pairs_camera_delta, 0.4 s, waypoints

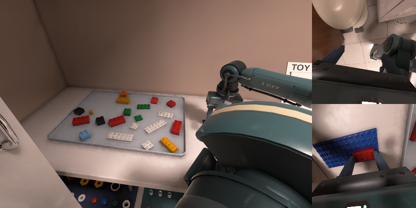R 246 66 583, 0 81 59, -99 -9 12, 57. L -262 692 205, -8 86 50, 53 -38 75, 110. Base. Head -50 36. Camera 1209, 0 -81 -58

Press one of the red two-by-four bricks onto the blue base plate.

R: position x=+0 y=+0 z=-1 rotation rx=-1.1 ry=+0.0 rz=+0.0 grip=+15 | L: position x=+0 y=-2 z=+0 rotation rx=-0.2 ry=-0.1 rz=+0.1 | head pan=+0.1 tilt=+0.0
